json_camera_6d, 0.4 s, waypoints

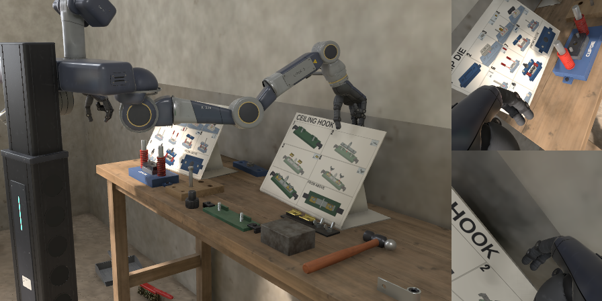R 372 -73 1532, -2 99 -10, 81 8 59, 67, tips 15 6 124, 24 88 126, 6 88 126, -10 40 66, -22 39 60. L -517 -130 2042, 0 97 22, -100 0 0, 46, tips 15 -16 124, 24 -77 125, 6 -77 125, -10 -40 66, -21 -39 60. Base. Camera 526, 0 -98 -22
{"right": {"position": [0.372, -0.073, 1.532], "rotation": [-0.592, 0.073, 0.802, 0.806, 0.076, 0.588], "gripper": 0.067, "thumb": [0.015, 0.006, 0.124], "index": [0.024, 0.088, 0.126], "middle": [0.006, 0.088, 0.126], "ring": [-0.010, 0.040, 0.066], "little": [-0.022, 0.039, 0.060]}, "left": {"position": [-0.517, -0.130, 2.042], "rotation": [0.000, 0.223, -0.975, -1.000, -0.002, -0.001], "gripper": 0.046, "thumb": [0.015, -0.016, 0.124], "index": [0.024, -0.077, 0.125], "middle": [0.006, -0.077, 0.125], "ring": [-0.010, -0.040, 0.066], "little": [-0.021, -0.039, 0.060]}, "base": [0.000, 0.000, 0.000]}

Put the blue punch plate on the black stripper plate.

{"right": {"position": [0.377, -0.094, 1.533], "rotation": [-0.592, 0.077, 0.802, 0.805, 0.077, 0.588], "gripper": 0.066, "thumb": [0.015, 0.006, 0.124], "index": [0.024, 0.088, 0.126], "middle": [0.006, 0.088, 0.126], "ring": [-0.010, 0.040, 0.066], "little": [-0.021, 0.039, 0.059]}, "left": {"position": [-0.517, -0.130, 2.042], "rotation": [0.000, 0.223, -0.975, -1.000, -0.002, -0.001], "gripper": 0.046, "thumb": [0.015, -0.016, 0.124], "index": [0.024, -0.077, 0.125], "middle": [0.006, -0.077, 0.125], "ring": [-0.010, -0.040, 0.065], "little": [-0.021, -0.039, 0.060]}, "base": [0.000, 0.000, 0.000]}
